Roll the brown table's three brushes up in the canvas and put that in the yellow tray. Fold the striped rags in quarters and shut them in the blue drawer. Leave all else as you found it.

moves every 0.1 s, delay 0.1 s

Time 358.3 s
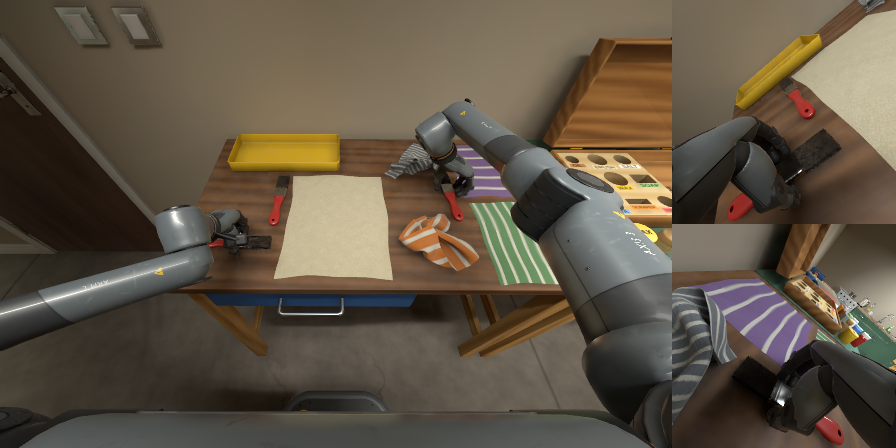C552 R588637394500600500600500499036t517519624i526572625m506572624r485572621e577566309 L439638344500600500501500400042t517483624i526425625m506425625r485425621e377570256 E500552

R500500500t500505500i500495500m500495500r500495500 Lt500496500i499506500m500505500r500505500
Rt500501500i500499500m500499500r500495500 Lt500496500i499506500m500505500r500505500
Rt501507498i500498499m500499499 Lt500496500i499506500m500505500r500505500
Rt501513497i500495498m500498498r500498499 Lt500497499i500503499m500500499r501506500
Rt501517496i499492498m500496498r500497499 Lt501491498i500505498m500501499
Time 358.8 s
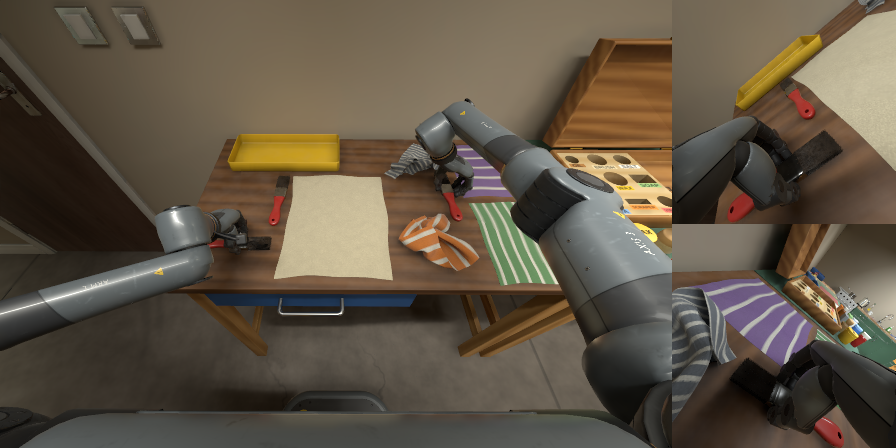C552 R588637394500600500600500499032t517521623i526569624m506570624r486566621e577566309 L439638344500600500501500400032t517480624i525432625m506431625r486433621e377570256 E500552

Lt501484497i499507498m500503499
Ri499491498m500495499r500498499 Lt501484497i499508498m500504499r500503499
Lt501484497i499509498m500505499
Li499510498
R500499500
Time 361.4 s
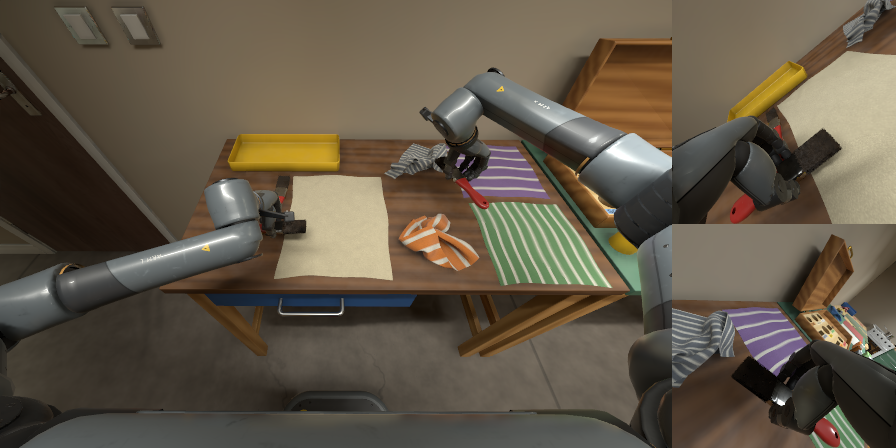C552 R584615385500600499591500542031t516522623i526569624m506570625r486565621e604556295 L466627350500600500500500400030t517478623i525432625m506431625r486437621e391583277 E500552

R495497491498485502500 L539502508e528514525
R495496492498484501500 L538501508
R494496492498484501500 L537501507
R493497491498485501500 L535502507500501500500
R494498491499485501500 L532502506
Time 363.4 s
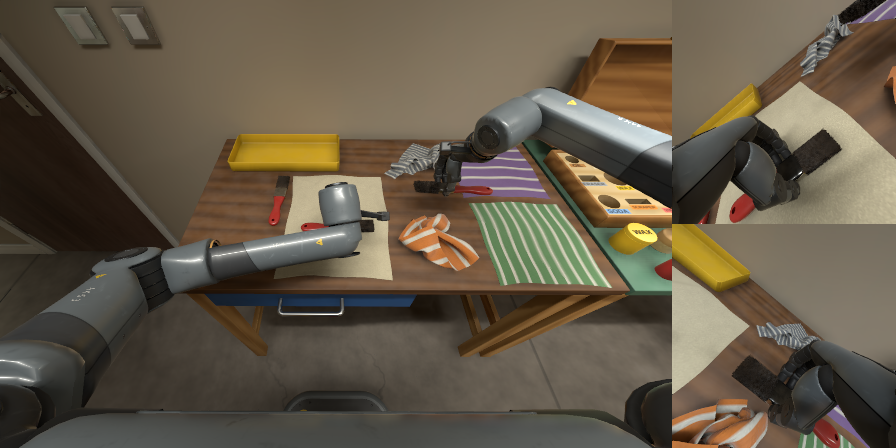C552 R570612369500599486501514599031t517522623i526569624m506569625r486565621e618553278 L506637357500600500499500400030t517478623i525432625m506431624r486437621e423593296 E500552

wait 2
R500500499 Lt501488498i500507499m500504499
Rt501515497 Lt500496500i500502500m500501500
Lt500501500i500499500m500499500r500499500
Lt500501500m500499500r500498500
Lt500501500i500498500m500498500r500497500
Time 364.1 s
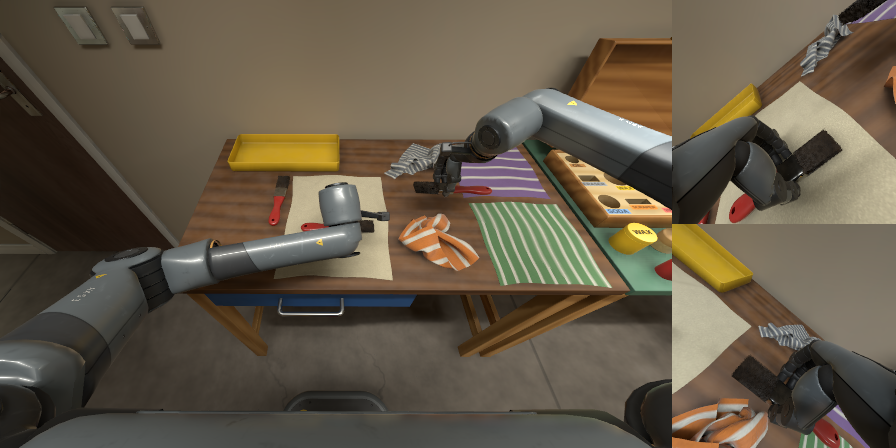C552 R570612369500599486501514599031t517522623i526569624m506569625r486565621e618553278 L506637357500600500499500400033t517480624i526431625m506430625r486436621e423593296 E500552

Lt500502500i500498500m500497500r500497500
Lt500505500i501493500m500494500r499493500
Lt500506500i501492500m500492500r499490500
Lt500503500r499489500
Lr499492500
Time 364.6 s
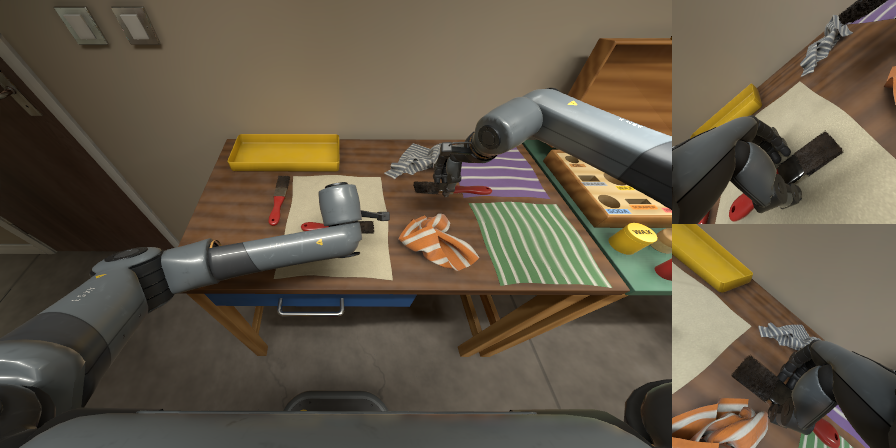C552 R570612369500599486501514599031t517522623i526569624m506569625r486565621e618553278 L506637357500600500499500400046t517485624i526423625m506423625r485427621e423593296 E500552

L500498500
L499492499
L499485499
L499479500
L499477500500501500500
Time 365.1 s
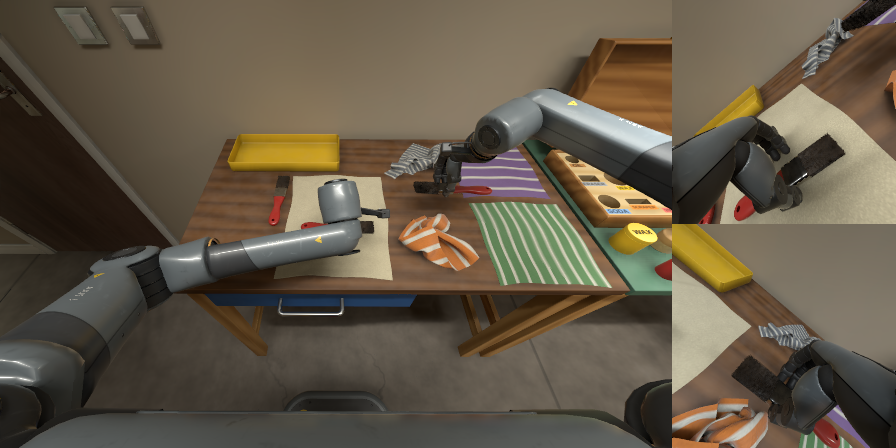C552 R570612369500599486501514599031t517522623i526569624m506569625r486565621e618553278 L506633357500600500500500400048t517486624i526421625m506421625r485421621e423592297 E500552

L497482500500506500500
Rt500515497 L494488502500511500500
L490492503500514500500e481488499
L485493505500515500500
L481494507500515500500
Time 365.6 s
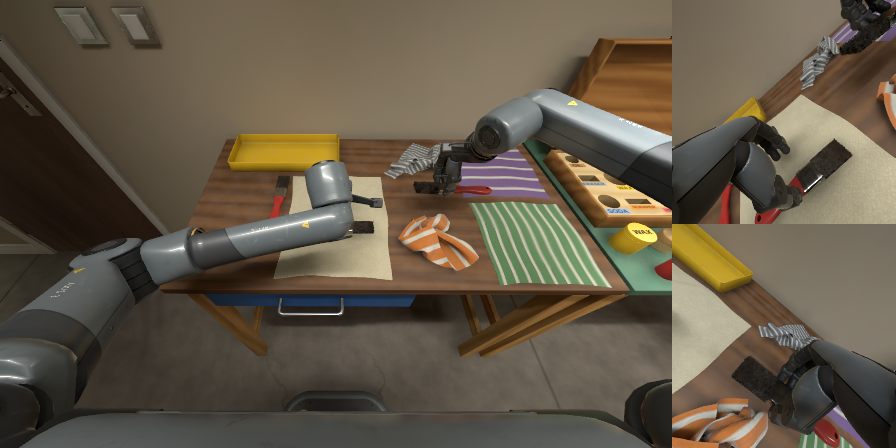C552 R570612369500599486501514599031t516522623i526569624m506569625r486565621e618553278 L503625358500600500482500402048t517486624i526421625m506421625r485421621e415587297 E500552

L478495508500515500500
L476495509500515499500
L474495510500515499500
L472496511500516500500
R498499500 L472496512500516500500
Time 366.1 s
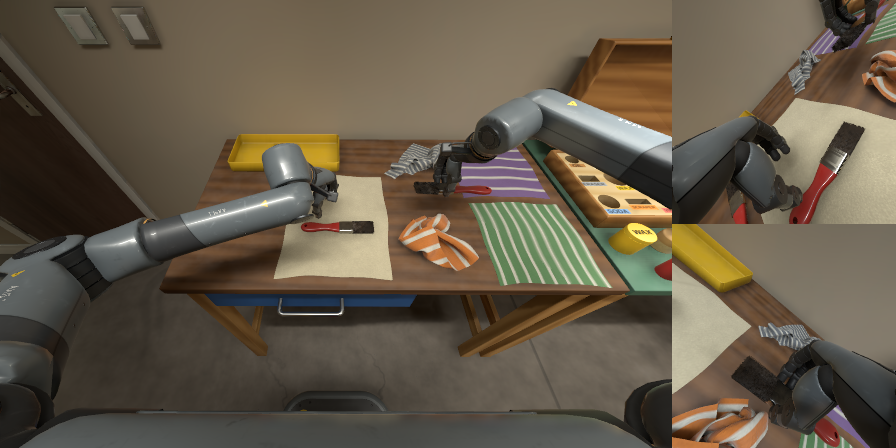C552 R570612369500599486501514599031t516522623i525569624m506569625r486565621e618553278 L490622363500600500455500411048t517486624i526421625m506421625r485421621e402579292 E500552

R489500500499500500500 L473497512500515500500
R478500500498500500500 L474498512500515500500
R467500500496500500500 L475498513500515500500
R459501499496500500500 L477499513500515500500
R456502499496500500500 L481499512500516500500
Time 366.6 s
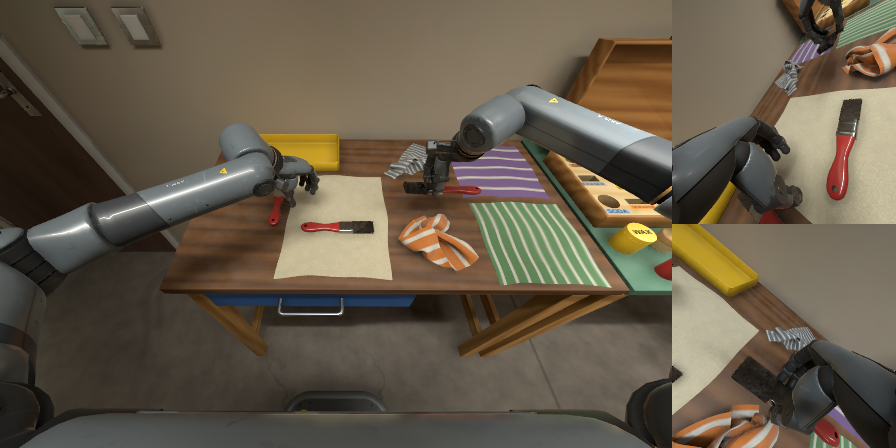C552 R559613369499598482501518598031t516522623i525569624m506569625r486565621e613555286 L476621370500600500431500428048t517486624i526421625m506421625r485421621e395572290 E500552

R456503499495500500500 L484500511500516500500
R457503499495500500500 L487501511500516500500
R457504499496500500500 L488502511500515501500
R457505499496500500500 L488503511500515501500
R458506499496500500500 L488504512500516500500
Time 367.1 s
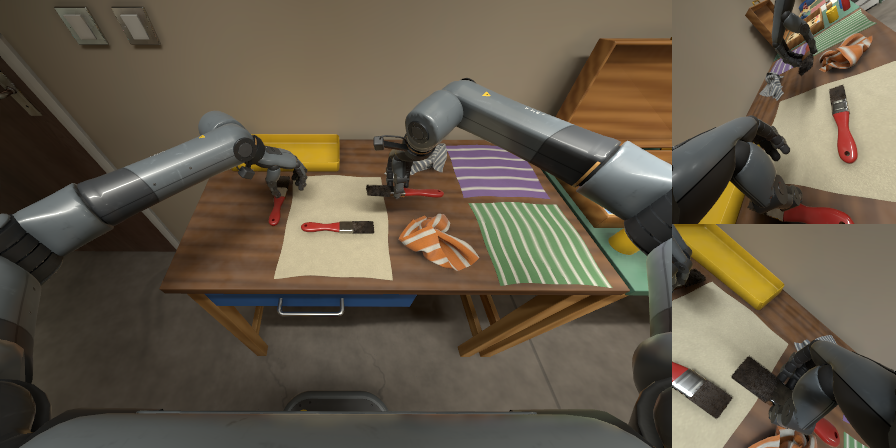C552 R535615368499596473501527596031t516522623i525569624m506569625r486565621e599559299 L468622377500600500413500451048t517486624i526421625m506421625r485421621e398569293 E500552

R459508499497500500500 L489506512500516500500
R459511499497500500500t502515497 L490507512500515500500
R459513499497500500500 L490508513500515500500
R459515499497500500500 L491509513500516500500
R460518498497499500500 L492510513500516501500
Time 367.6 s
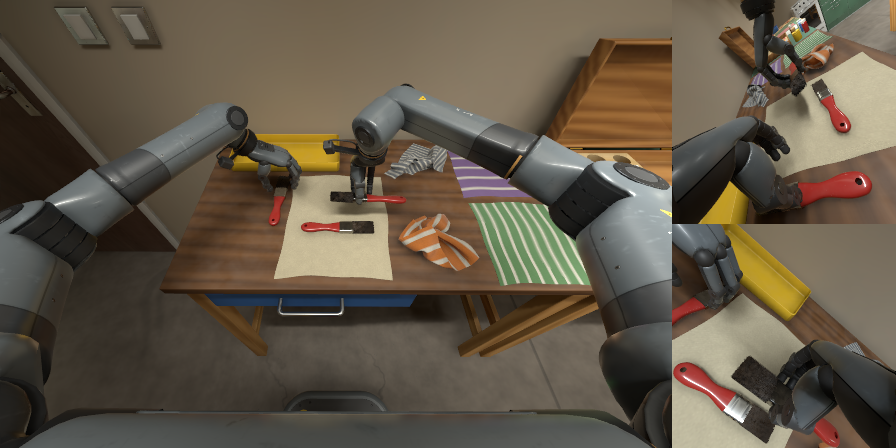C552 R512621368500594467501533594031t516522623i526569624m506569625r486565621e581562308 L462626384500600500402500479048t517486624i526421625m506421625r485421621e408570301 E500552

R461518498497499500500 L494509513500515501500
R470515499498500500500 L495507511500512500500
R480510499 L497505507501508500500
R490505499 L499503503
R497501499500500500500 L500501500500501501500
